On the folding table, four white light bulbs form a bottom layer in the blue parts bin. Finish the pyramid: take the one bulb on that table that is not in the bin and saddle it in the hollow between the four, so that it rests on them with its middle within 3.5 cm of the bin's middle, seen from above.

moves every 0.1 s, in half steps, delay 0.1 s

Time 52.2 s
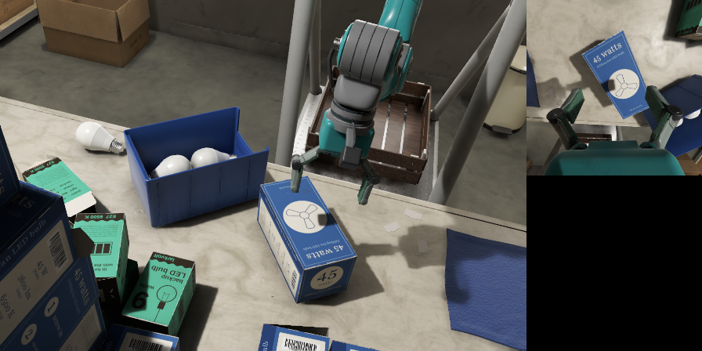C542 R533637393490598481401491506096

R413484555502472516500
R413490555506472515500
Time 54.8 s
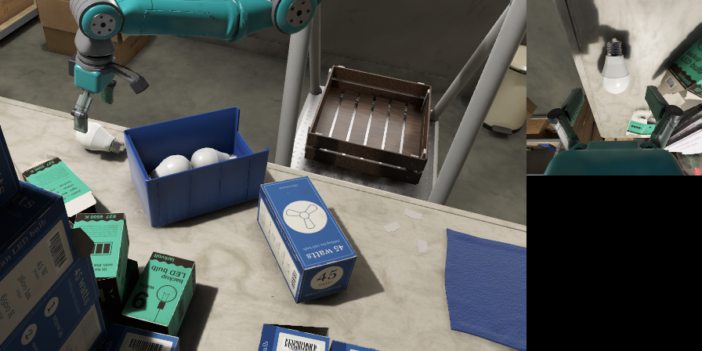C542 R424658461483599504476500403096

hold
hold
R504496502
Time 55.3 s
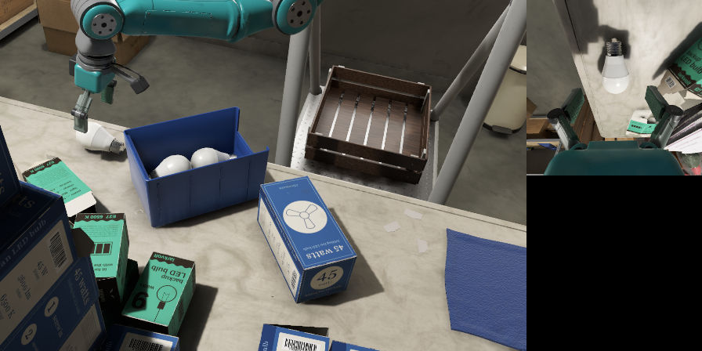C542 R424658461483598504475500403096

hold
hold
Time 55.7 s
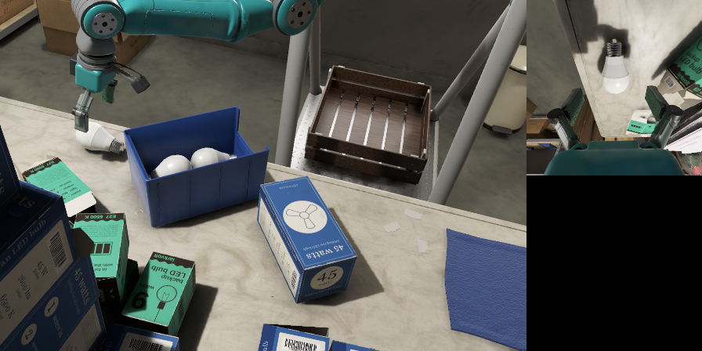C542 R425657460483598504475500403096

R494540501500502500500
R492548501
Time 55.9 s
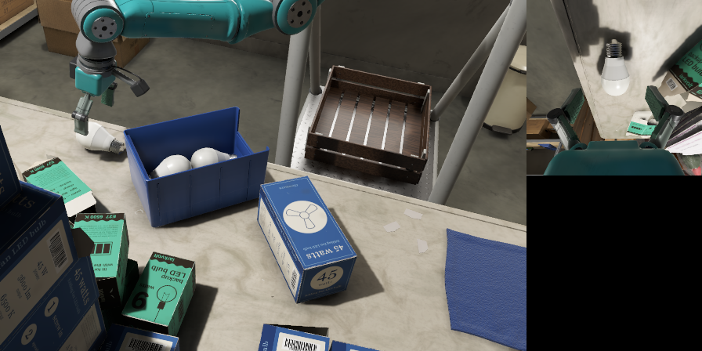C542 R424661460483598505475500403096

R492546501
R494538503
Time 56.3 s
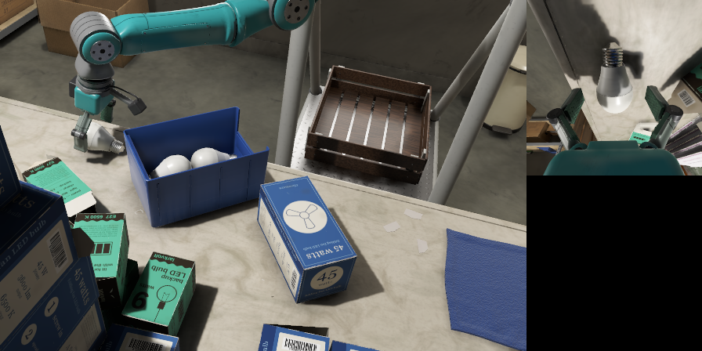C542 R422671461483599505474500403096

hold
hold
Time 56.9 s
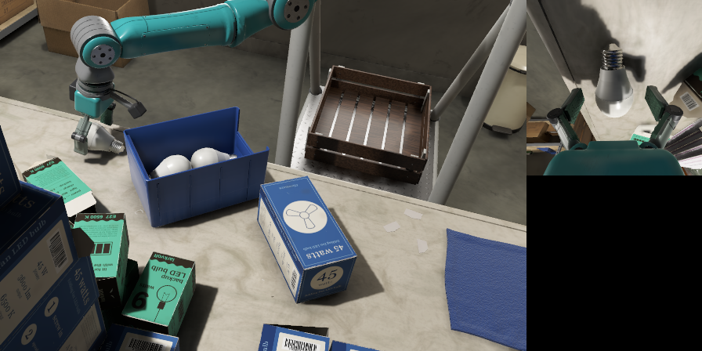C542 R422672460483599504474500403092

R502496502500500500465
hold
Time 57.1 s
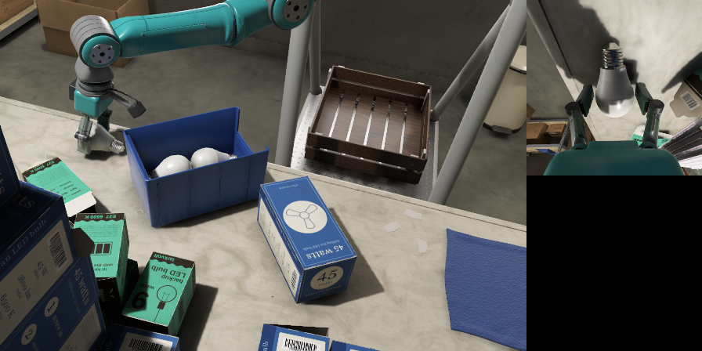C542 R422672461484599504474500403059

hold
hold
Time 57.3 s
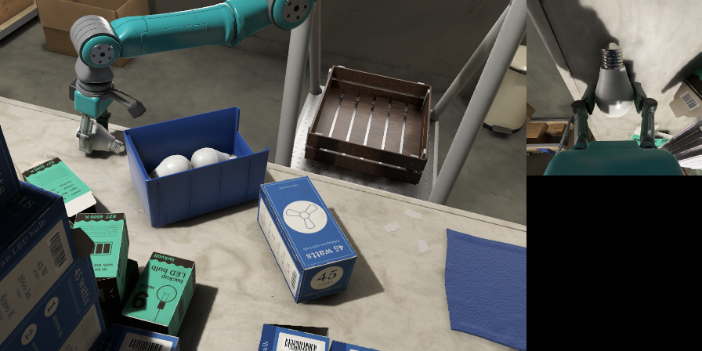C542 R422672461484599504474500403056

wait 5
R500496502
hold
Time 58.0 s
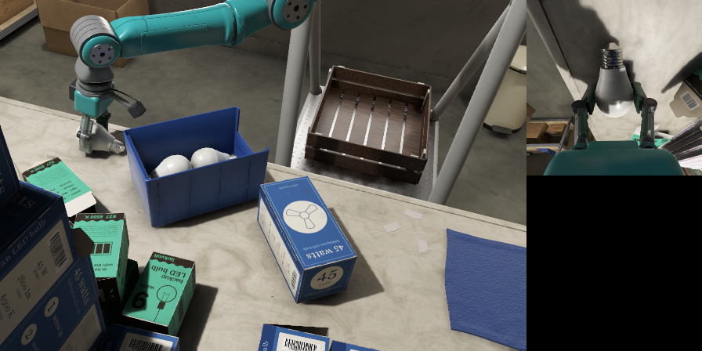C542 R422672461484599504474500403056

R502496502
hold
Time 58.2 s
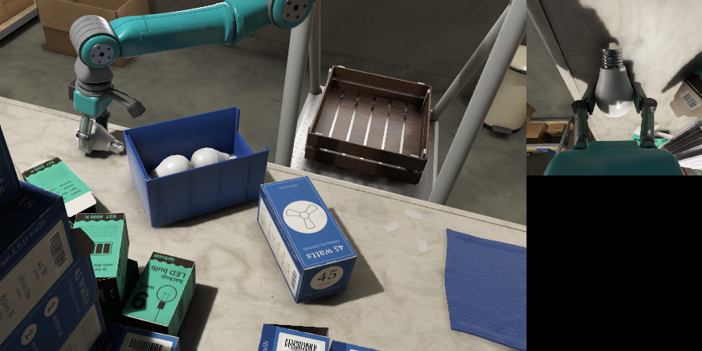C542 R422672461484599504474500403056

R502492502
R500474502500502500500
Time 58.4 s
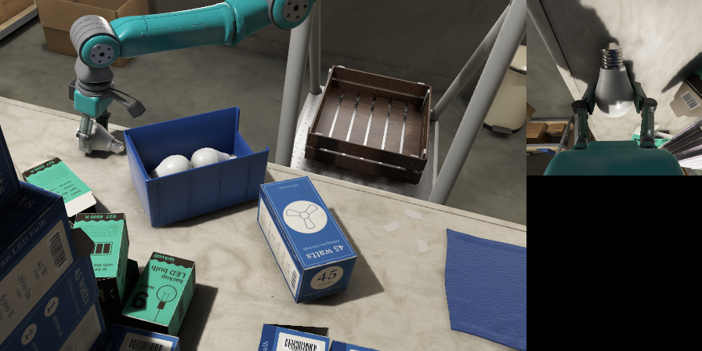C542 R422672461484599504474500403056

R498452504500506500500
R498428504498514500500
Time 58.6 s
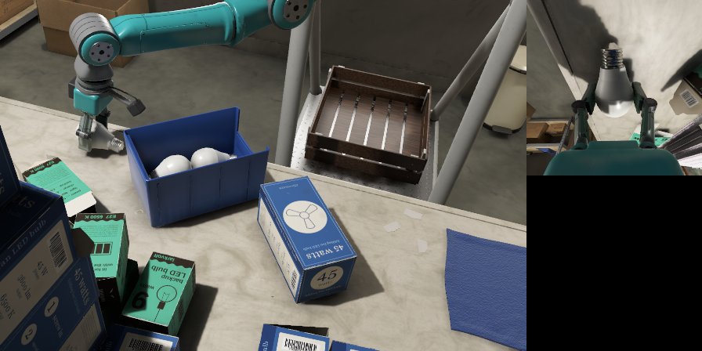C542 R422670461484599504474500403056

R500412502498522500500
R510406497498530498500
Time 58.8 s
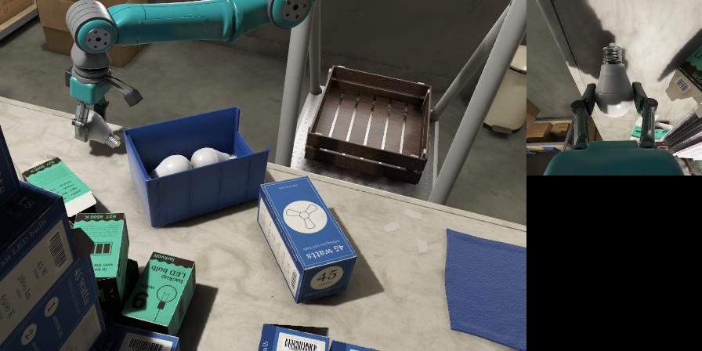C542 R421663461484599504469499405058

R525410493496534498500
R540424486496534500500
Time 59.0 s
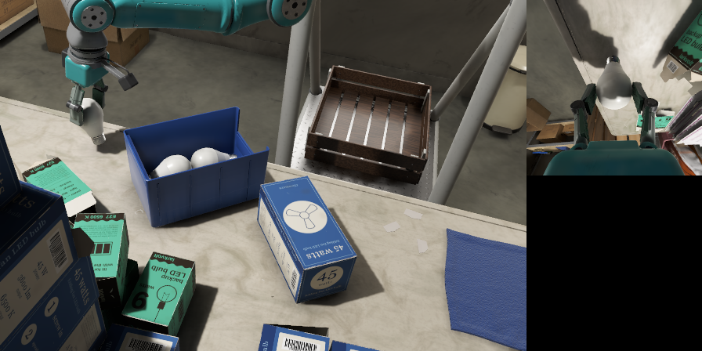C542 R422652461484599505459498409058

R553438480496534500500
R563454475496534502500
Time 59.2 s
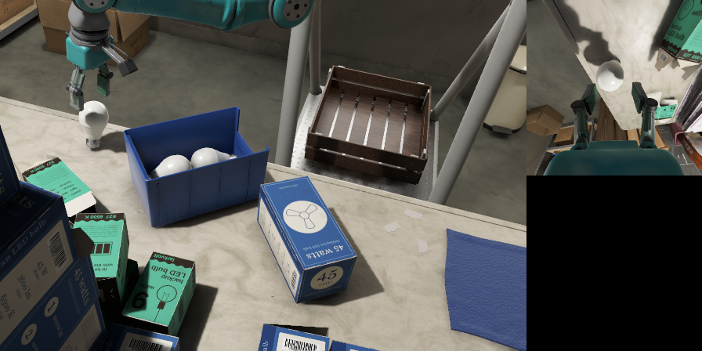C542 R424645460485599505450497414058

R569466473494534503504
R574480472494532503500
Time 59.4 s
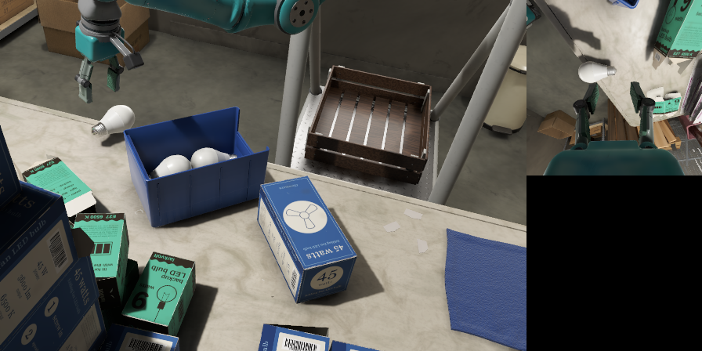C542 R432638457484599505437494423051

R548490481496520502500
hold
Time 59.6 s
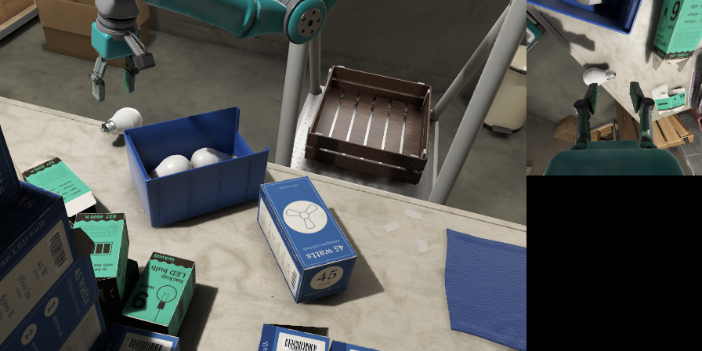C542 R440636453483598504428491432051

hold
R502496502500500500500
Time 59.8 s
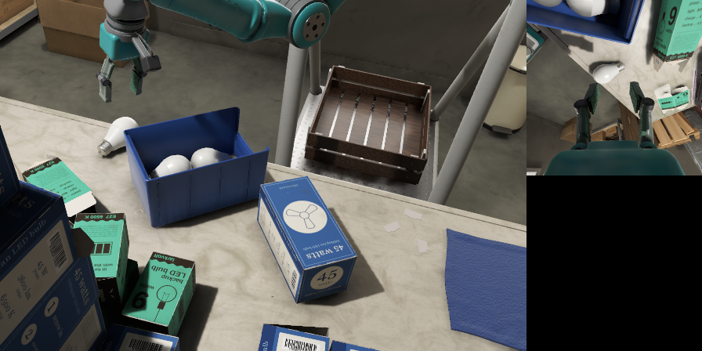C542 R442636453483598504426490434051

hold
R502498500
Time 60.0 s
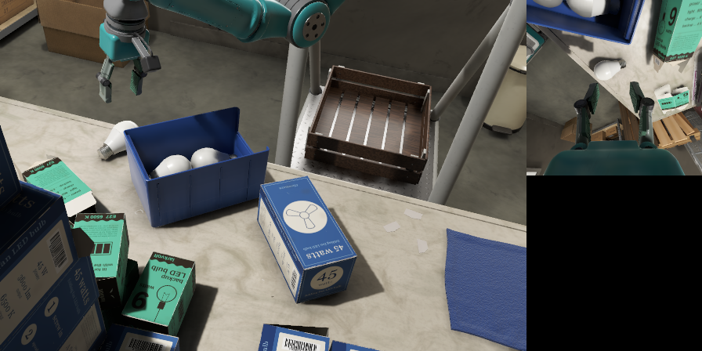C542 R442635453483598504426490434051

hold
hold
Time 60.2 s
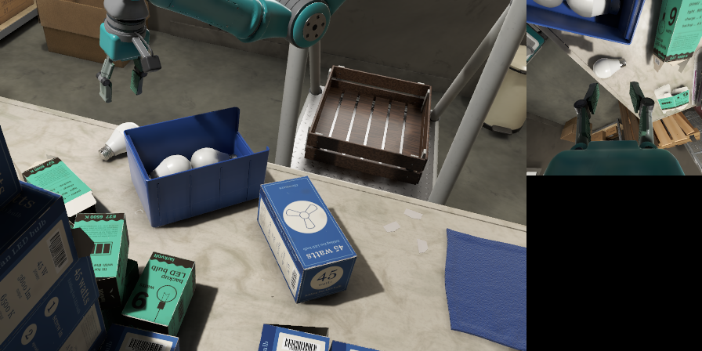C542 R442636452483598504426490434051

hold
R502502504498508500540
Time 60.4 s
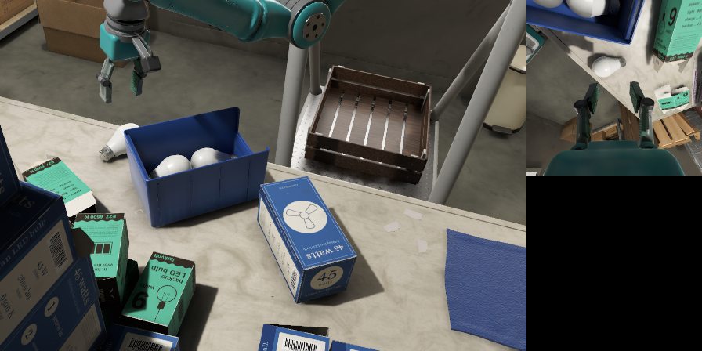C542 R442636452483598504426490434051

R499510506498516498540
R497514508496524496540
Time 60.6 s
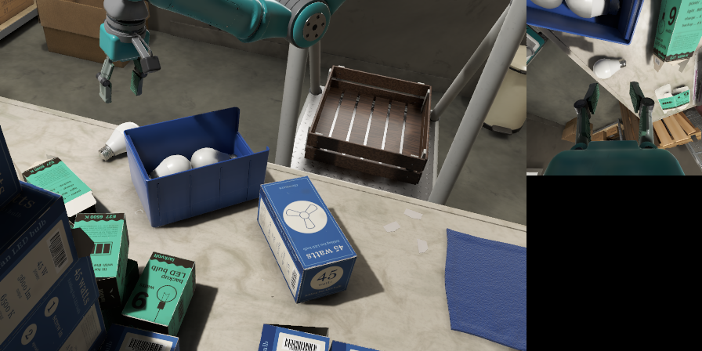C542 R442636453483599504424490436051

R497516510496530496540
R499516510496534496540
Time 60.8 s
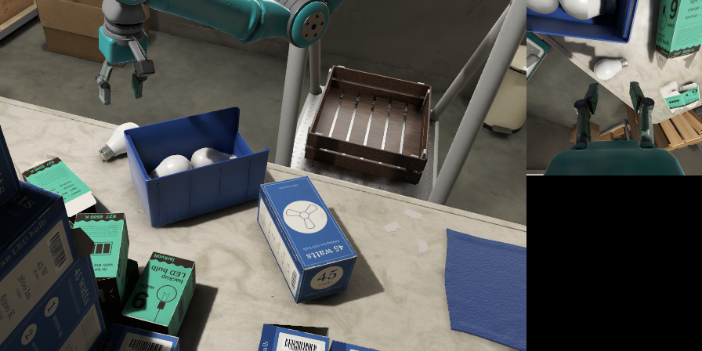C542 R441638453486599505418491443052

R499516506496534496531
R499514506496534498500
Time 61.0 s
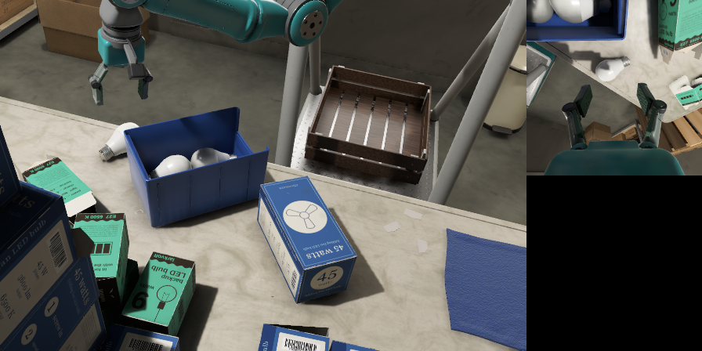C542 R441640454488599505411492454083

R499512508496534498500
R499512508496534496500
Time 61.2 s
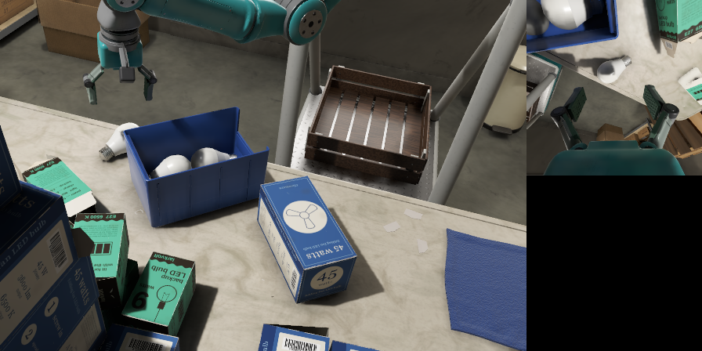C542 R441642455490599506406492467091

R499512508498534498500
R499512508498534498500
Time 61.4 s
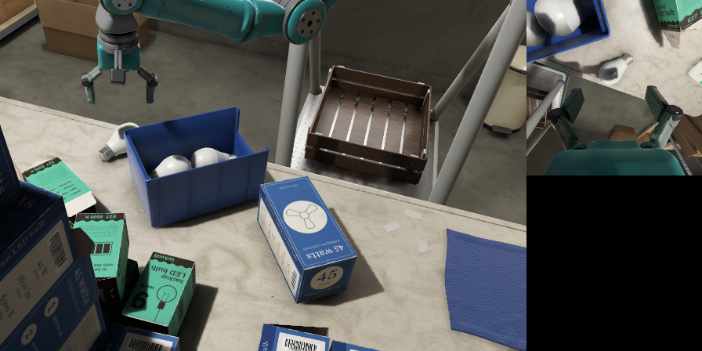C542 R440644455492600505402494480096

R497512508498534498500
R497512506498534498500
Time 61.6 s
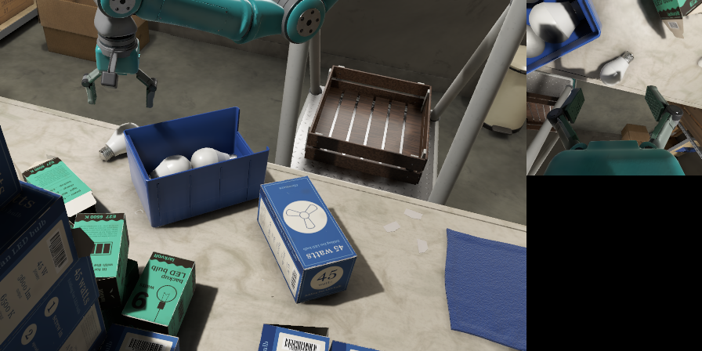C542 R440646456494600506400494493096

R499512506498534498500
R499510508498536498500
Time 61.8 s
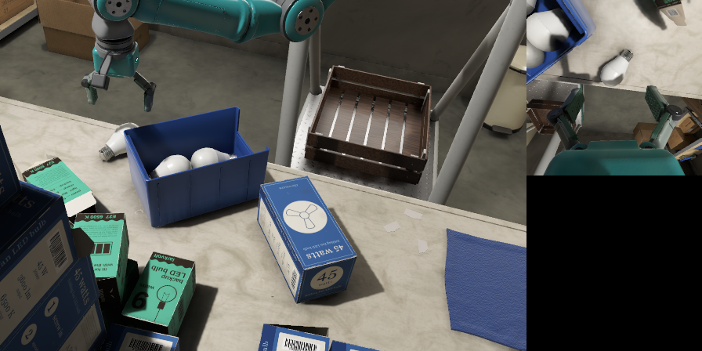C542 R440648457496600506400495507096

R499512508500536498500
R499512506500534498500
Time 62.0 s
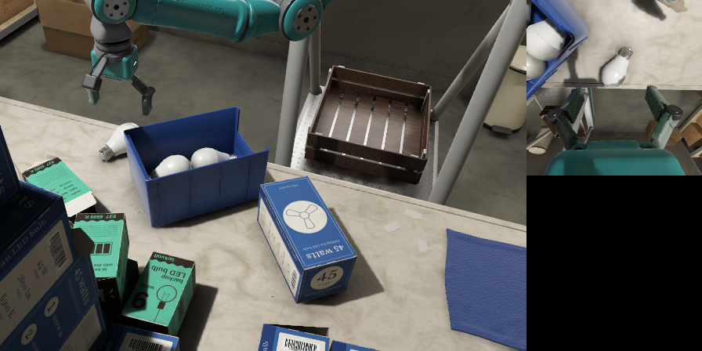C542 R439649458498600506402496521096

R499514506500534496500
R499514508500534496500
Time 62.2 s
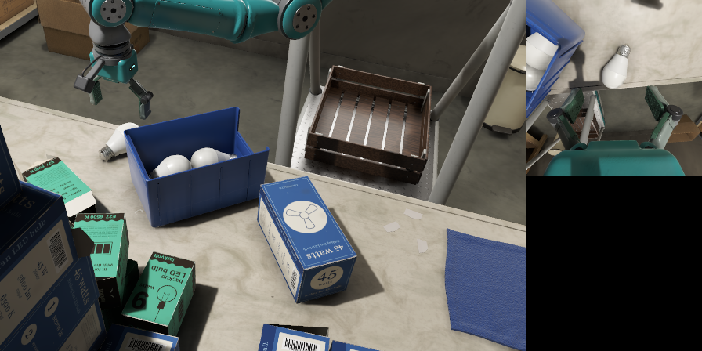C542 R439650458499600507405497531096

R499514508500534498500
R497514508500534498500
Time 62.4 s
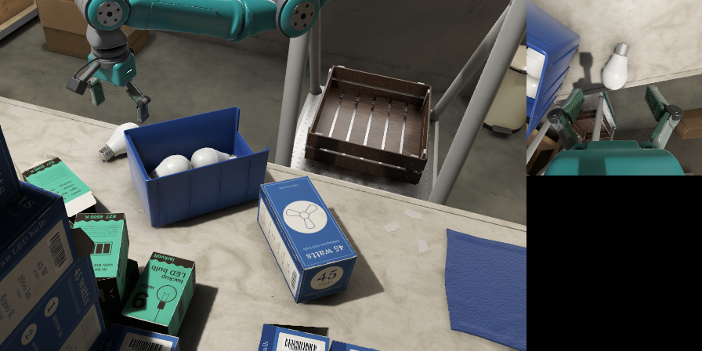C542 R439653459502600507411499546096

R497516510502532496500
R497514508502526496500
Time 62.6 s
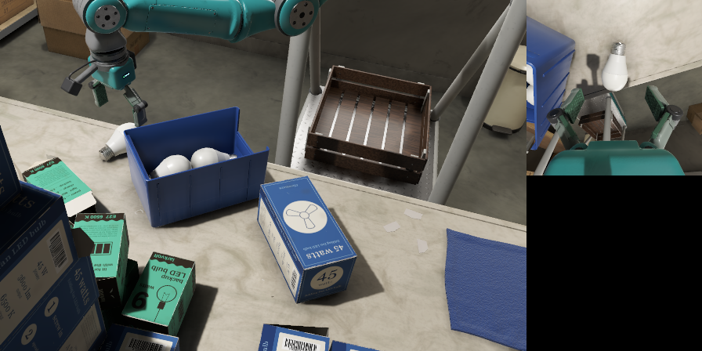C542 R438655459504600507418499558096

R499510506500518498500
R502504504500510498500
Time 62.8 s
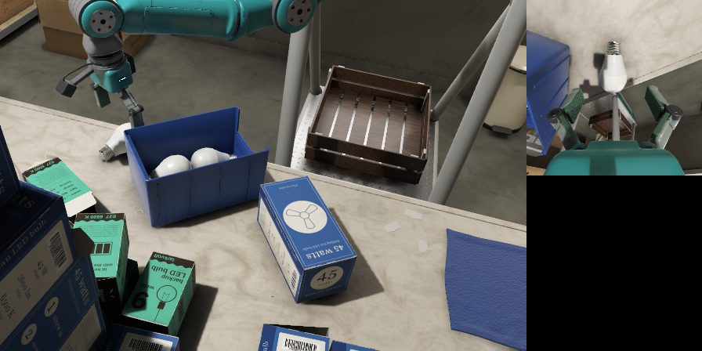C542 R438657460506600508424500565096

hold
hold
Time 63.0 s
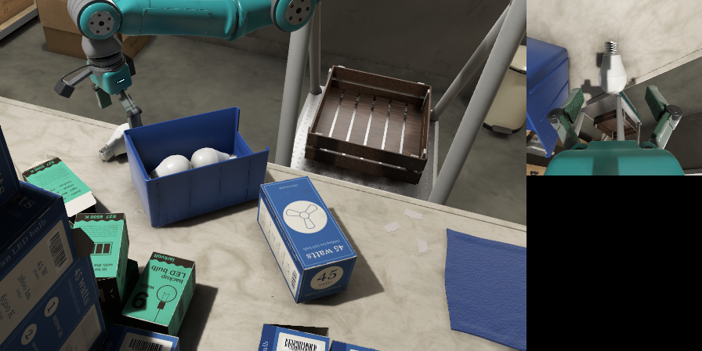C542 R438658461508599508428500569096

hold
R504518502
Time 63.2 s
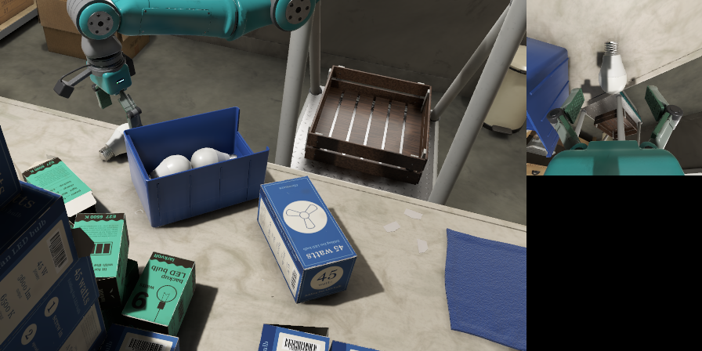C542 R438658461508599508428500569096

R508540503500502502500
R510550503500504502500
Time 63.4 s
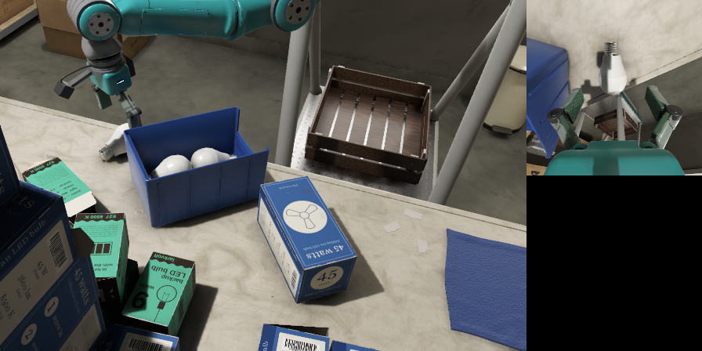C542 R438660461508599508428500569096

R508548501500504500500
R506538501
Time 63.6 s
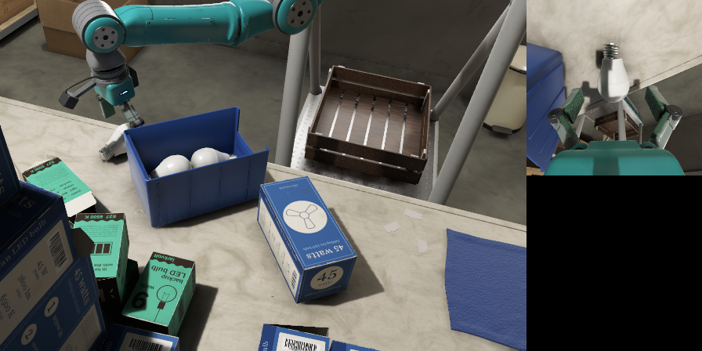C542 R439666461507599508429500571096

R506528503
R504514502
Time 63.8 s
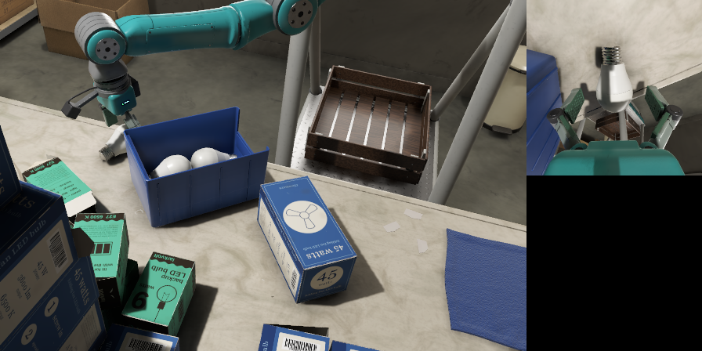C542 R439671461508599508430500571096

hold
hold
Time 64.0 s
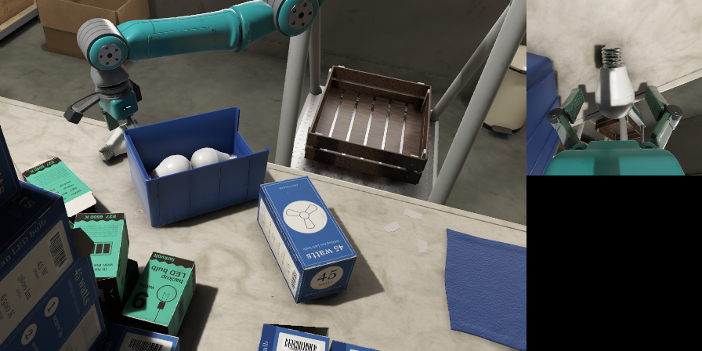C542 R439673461508599508430500571096

R504496502500500500460
R504496502500500500460
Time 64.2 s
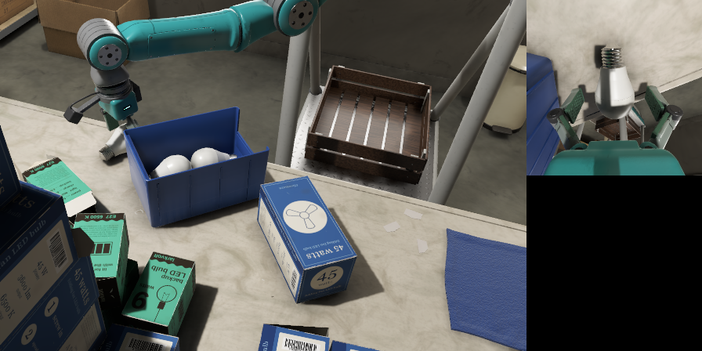C542 R439673461508599508430500571096

R502496500500500500460
hold
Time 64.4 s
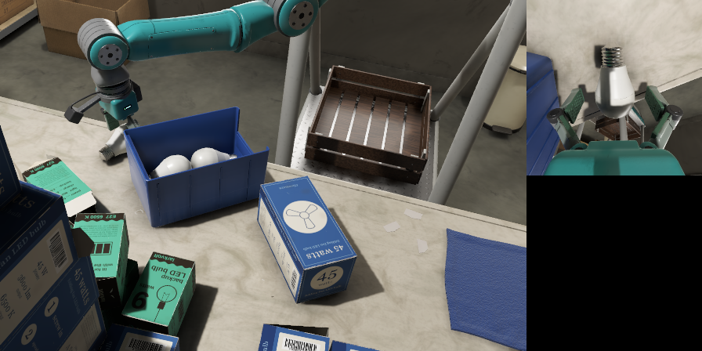C542 R440673461508599508430500571095

R502498500500500500460
R502498502500500502476
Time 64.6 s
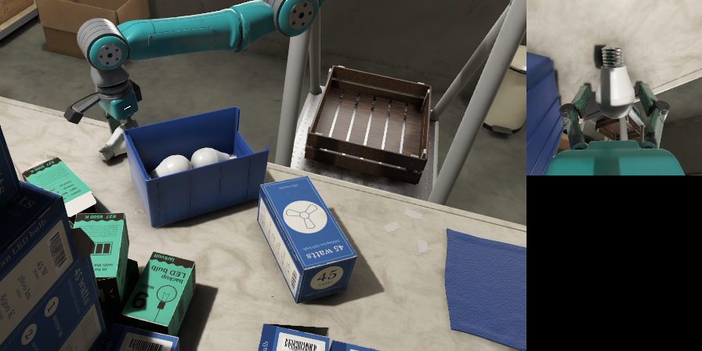C542 R440673461508599508430500571068

hold
hold
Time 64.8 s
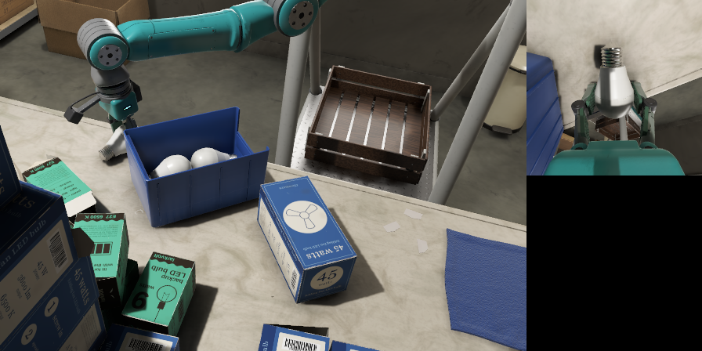C542 R440673461507599508430500571056

hold
hold
R500474504498498500500
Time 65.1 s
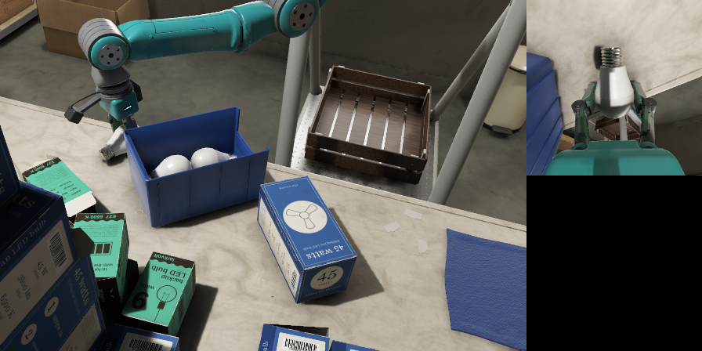C542 R440673461507599508430499571056

R496452504498492502500
R494436503498480502500
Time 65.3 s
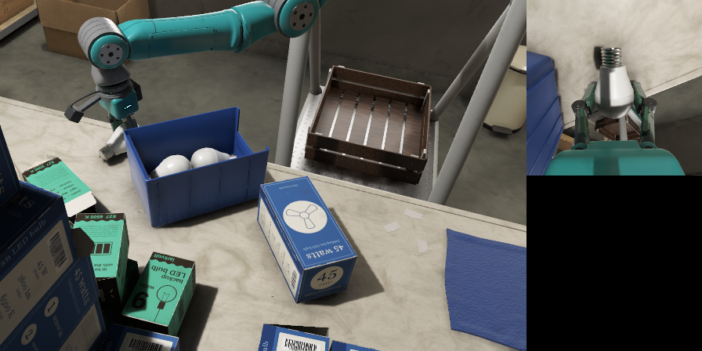C542 R440671461507599507429500571056

R498430504498470502500
R500432502496466504500
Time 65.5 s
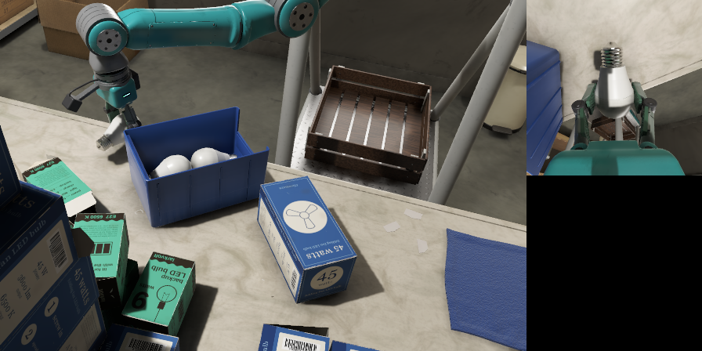C542 R439664461506600507424500565056

R504440500496464504500
R506444499497464506500
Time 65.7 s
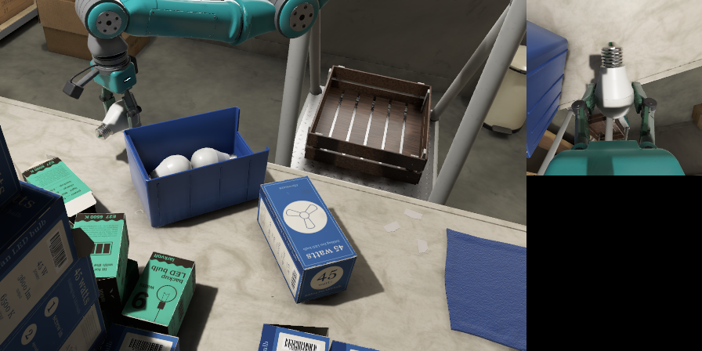C542 R438657462503600505416500555056

R511446495497466508500
R515450492497466508500
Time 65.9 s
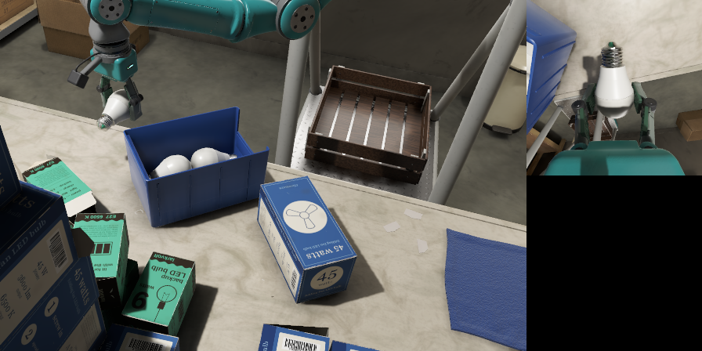C542 R439651461500600504409498542056

R519456490497466510500
R524462487497466512500
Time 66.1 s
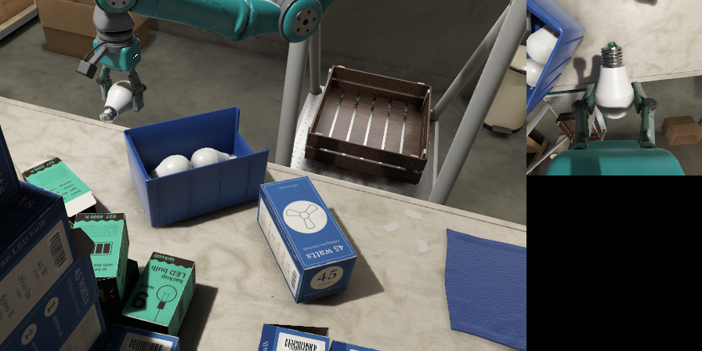C542 R440645460497600503405496530056

R528466485497466512500
R532472481497468512500
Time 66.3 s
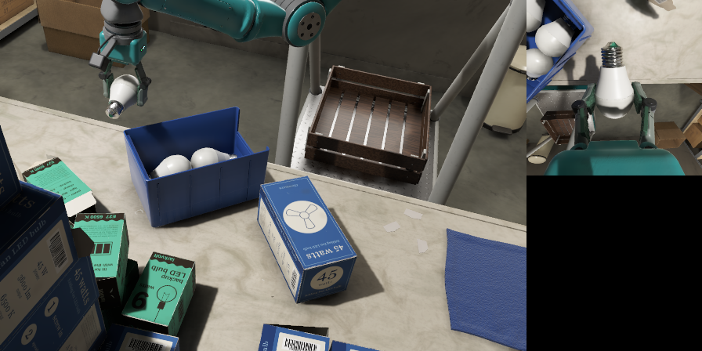C542 R443641459492600501402492517056

R534476480498468514500
R539482478501466512500
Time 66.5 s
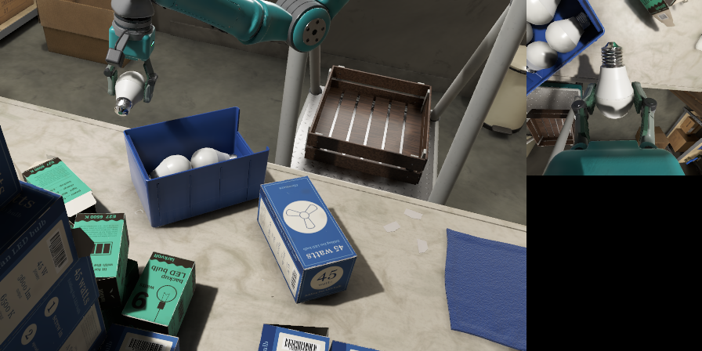C542 R446638456487599498401487504056

R543486475501466510500
R545492473503466510500
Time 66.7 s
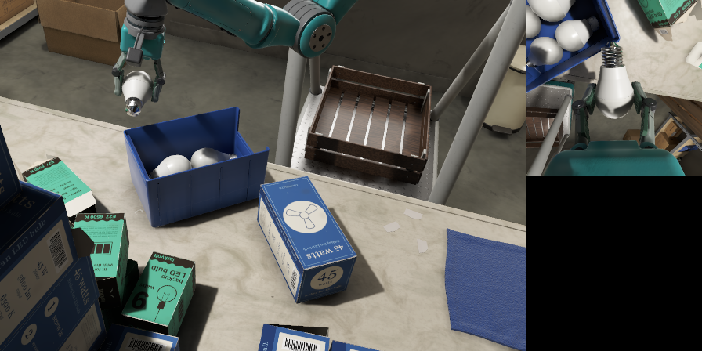C542 R450636454482598496402482491056

R549496471505466511500
R556496468505466511500
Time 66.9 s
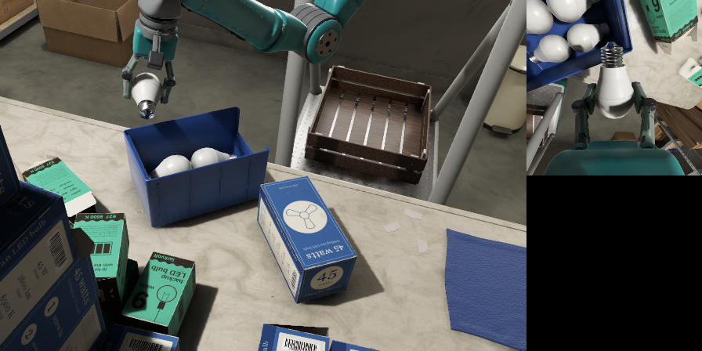C542 R454636452480598495404479481056

R562498465503468508500
R569510459504480504500
